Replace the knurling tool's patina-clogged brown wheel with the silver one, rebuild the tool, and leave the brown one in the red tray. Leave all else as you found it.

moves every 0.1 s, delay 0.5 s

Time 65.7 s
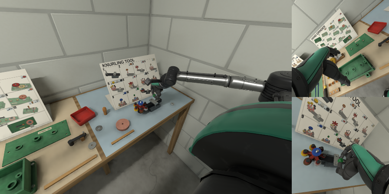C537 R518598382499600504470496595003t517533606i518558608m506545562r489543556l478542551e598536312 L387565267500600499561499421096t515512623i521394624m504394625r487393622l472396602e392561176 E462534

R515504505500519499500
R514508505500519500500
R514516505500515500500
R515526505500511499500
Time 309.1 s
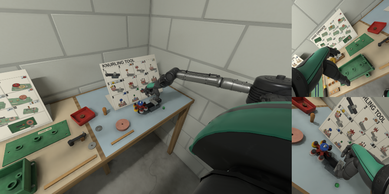C537 R514604386500600500428500570015t517525606i517568608m506543575r490540566l479539559e595540315 L387565267500600499561499421096t515512623i521394624m504394625r487393622l472396602e392561176 E462534

R513500501500520500500
R513499502500520500500
R513499502500519499500
R512500501500519499500
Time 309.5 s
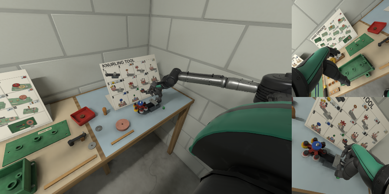C537 R519604387500600500451500587015t517525606i517568608m506543575r490540566l479539559e597538313 L387565267500600499561499421096t515512623i521394624m504394625r487393622l472396602e392561176 E462534

R511502501500519500500
R511503501500520500500
R511503501500520499500
R509503501500519499500
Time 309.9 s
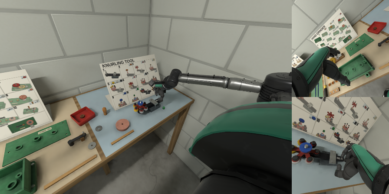C537 R525604387499600500477500597015t517525606i517568608m506543575r490540566l479539559e598537313 L387565267500600499561499421096t515512623i521394624m504394625r487393622l472396602e392561176 E462534

R508504501500519500500
R509509501500518500500
R512520501500513499500
R513529501500508499500
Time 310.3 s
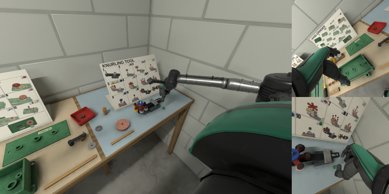C537 R529605388500600500504500600015t517525606i517568608m506543575r490540566l479539559e597539314 L387565267500600499561499421096t515512623i521394624m504394625r487393622l472396602e392561176 E462534

R508532501
R503527500
R500514500500500500500
R500504499
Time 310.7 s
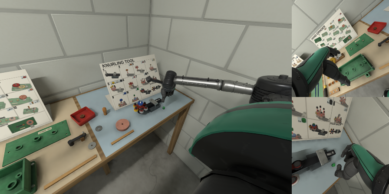C537 R533607388500600500527500596015t517525606i517568608m506543575r490540566l479539559e595541315 L387565267500600499561499421096t515512623i521394624m504394625r487393622l472396602e392561176 E462534

hold
hold
hold
R500507500498500501500
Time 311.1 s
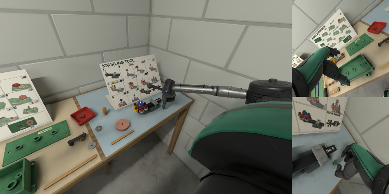C537 R536619389500600500534500594015t517525606i517568608m506543575r490540566l479539559e593545316 L387565267500600499561499421096t515512623i521394624m504394625r487393622l472396602e391561176 E462534

R500514500495500502500t500503500i500497500
R500517500t501505500i501495500
R501514500i501495500
R501509500i500495500
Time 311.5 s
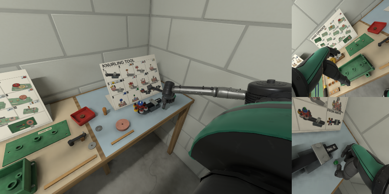C537 R536620389500600500534500594015t517525606i517568608m506543575r490540566l479539559e593545316 L387565267500600499561499421096t515512623i521394624m504394625r487393622l472396602e392561176 E462534

Ri500495500
Rt500501500i501495500
Rt500503500i501495500
Rt500504500i501495500
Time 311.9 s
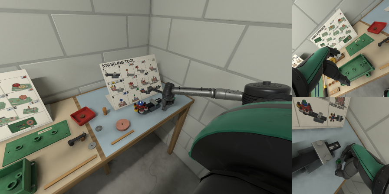C537 R536625388498600495534505594010t517529606i518565608m507543575r490540566l479539559e592547317 L387565267500600499561499421096t515512623i521394624m504394625r487393622l472396602e392561176 E462534

Rt500500499i500499499
Rt500502499i500497498m500500498r500500499l500500499
R500500500t500503498i500497497m500500497r500500497l500500497
Rt500504498i500496498m500500497l501500497
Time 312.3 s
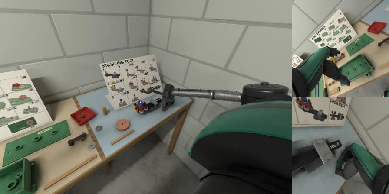C537 R536627389498600495534505594005t518531606i518559608m507543575r490540566l479539559e592548317 L387565267500600499561499421096t515512623i521394624m504394625r487393622l472396602e392561176 E462534

Ri501495498m500500497r500500497
Ri501495498m500500497r500500497l501501498
Rt500502499m500500497l500500498
Rm500500497r500500497l500500498
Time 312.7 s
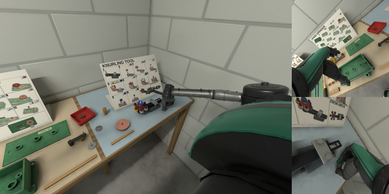C537 R536626389498600496534505594003t518532606i518558608m507543573r490540565l479539558e592548317 L387565267500600499561499421096t515512623i521394624m504394625r487393622l472396602e392561176 E462534

Rm500500497l500500498
hold
R500498500m500501498r500501498l500501499
R500493500
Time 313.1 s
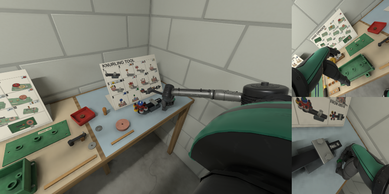C537 R536626389498600496534505594003t518533606i518559608m507543569r490540561l479540555e592548317 L387565267500600499561499421096t515512623i521394624m504394625r487393622l472396602e392561176 E462534

R500483500
R500473500m500500499r500502499l500501499
R500462500
R497454499
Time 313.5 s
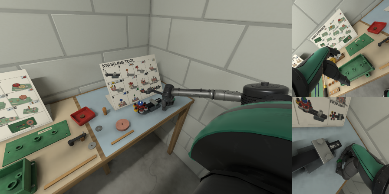C537 R536626389498600495534505594003t518533607i518559608m507544566r490540559l479540553e592548317 L387565267500600499561499421096t515512623i521394624m504394625r487393622l472396602e392561176 E462534

R489455496499497500500
R480462493499493500500
R468476489500488500500
R459487487500484500500e489505509
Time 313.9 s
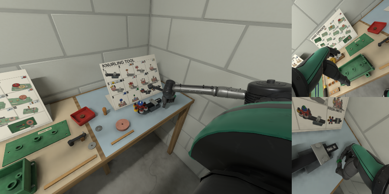C537 R536619388498600496534505594004t518533607i518559608m507544565r490542557l478541552e593545316 L387565267500600499561499421096t515512623i521394624m504394625r487393622l472396602e392561176 E462534

R454494485499483500500
R453495484500483500500
R452497483500482500500
R454497484500483501500
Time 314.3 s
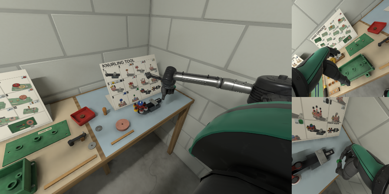C537 R529601386499600496526505597004t518533607i518559608m507544564r490543557l478541552e594542316 L387565267500600499561499421096t515512623i521394624m504394625r487393622l472396602e391561176 E462534

R462497487500486501500
R472498490500490501500
R484498495500494500500
R494499498
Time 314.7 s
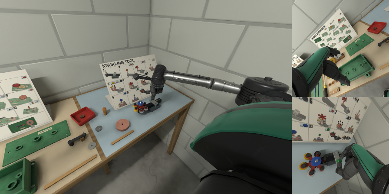C537 R512599380500600495505505600004t518533607i518559608m507544564r490543557l478541552e589545319 L387565267500600499561499421096t515512623i521394624m504394625r487393622l472396602e392561176 E462534

hold
hold
hold
R499504499
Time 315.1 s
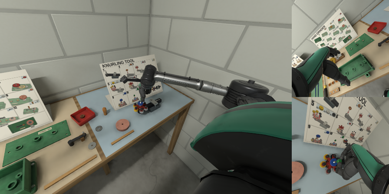C537 R497598375501600495486505599004t518533607i518558608m507544564r490543557l478541552e582550324 L387565267500600499561499421096t515512623i521394624m504394625r487393622l472396602e392561176 E462534

R499508499
R499509499
R500506500
R500505500
R500506500
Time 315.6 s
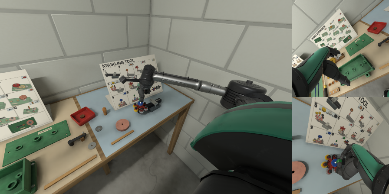C537 R497598375501600495485505599004t518533607i518558608m507544564r490543557l478541552e581550324 L387565267500600499561499421096t515512623i521394624m504394625r487393622l472396602e392561176 E462534

hold
hold
hold
R500503500t501507496i502491495m500500501r500500501l501500501
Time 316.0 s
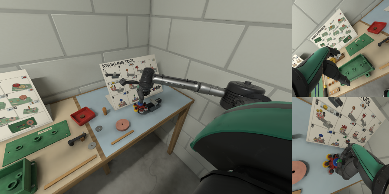C537 R497601375501600495485505599004t518533607i518559608m507544564r490543557l478541552e581551324 L387565267500600499561499421096t515512623i521394624m504394625r487393622l472396602e392561176 E462534

R500505500t501514492i503485491
R500506500t502518489i504481488m500501500r499500500
R499508500m500501499r499500499l500500499
Rm500501498r500500498
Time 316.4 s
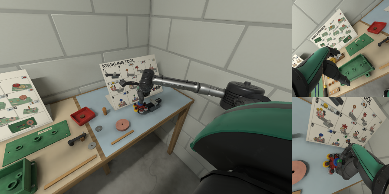C537 R497602375501600496485505599004t518533607i518559608m507544564r490543557l478541552e581551324 L387565267500600499561499421096t515512623i521394624m504394625r487393622l472396602e392561176 E462534

hold
Ri504481488r500501499
hold
hold
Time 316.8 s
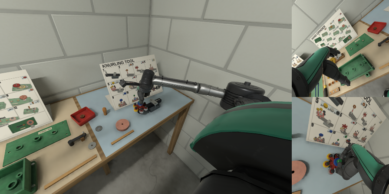C537 R497602375501600496485504599004t518533606i518559608m507545565r490543558l479541553e581552324 L387565267500600499561500421096t515512623i521394624m504394625r487393622l472396602e391561177 E462534

R499503501
R499499501
R499498501
R499498500
R499497500
hold
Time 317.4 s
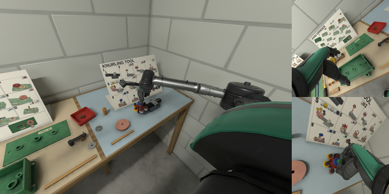C537 R497602375501600496486504599004t518533606i518559608m507545563r490543556l478541552e581552324 L387565267500600499561500421096t515512623i521394624m504394625r487393622l472396602e391561177 E462534

hold
R500500500
hold
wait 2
Rt501512493i502488492
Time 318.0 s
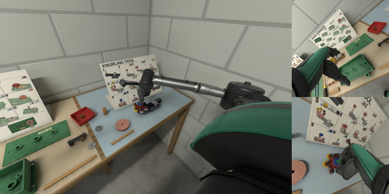C537 R497602374501600495485505599004t518533607i518558609m507545563r490543556l478541552e581551323 L387565267500600499561499421096t515512623i521394624m504394625r487393622l472396602e391561176 E462534

Rt500502499i500498499
Rt500499500i500501500
Rt500498500i500502500
Rt500497500i500503500
R500500499t500497500i500503500
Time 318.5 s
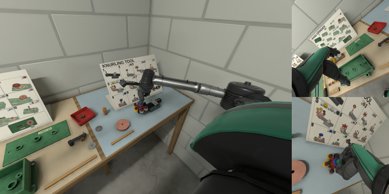C537 R497602375501600495485505599004t518533607i518558609m507545563r490543556l478541552e581551323 L387565267500600499561499421096t515512623i521394624m504394625r487393622l472396602e392561176 E462534

Rt500493500i499508499m500499504r500499502l500499502
Ri499508499m500498507r500498506l500499504
Rt499497499m500498508r500499504l500499503
Rm500500506r500497504l501498503
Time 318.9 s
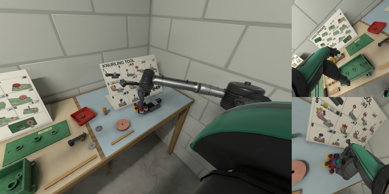C537 R497602375501600495485505599006t518531607i518560609m507545563r490543556l478541552e581551323 L387565267500600499561499421096t515512623i521394624m504394625r487393622l472396602e392561176 E462534

R500494500t499497500i499504500m500500504r500498504l501498503
R500481501t499491501i499509500
R500466498t498487507i498513506
R503456491t499486513i499516515r500501501l500500501
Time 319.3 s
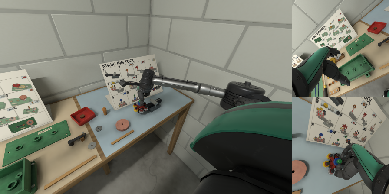C537 R497602374501600495485505599016t517524607i517569608m507543570r490541561l478540555e581551323 L387565267500600499561499421096t515512623i521394624m504394625r488393622l472396602e392561176 E462534

R508456480t499485515i499513515r500501501l500501501
R514463468t503482511i500516509r500501501
R518472459t502483504i500515502r500500501l500501501
R519477454t500488500i501512499
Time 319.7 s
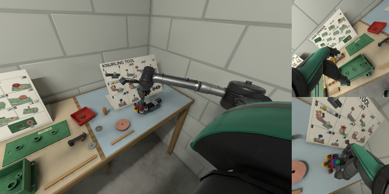C537 R497595374501600496486505599029t516517609i516578610m507543574r490539564l479538558e582550324 L387565267500600499561499421096t515512623i521394624m504394625r487393622l472396602e392561176 E462534

R518480456t498493499
R515484464
R511489475
R505494488
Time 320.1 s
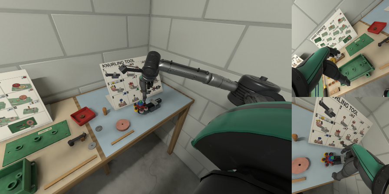C537 R502580363501600496486504599062t517495625i515600625m507543574r490540566l478539559e588543321 L387565267500600499561499421096t515512623i521394624m504394625r487393622l472396602e392561176 E462534

hold
hold
hold
hold
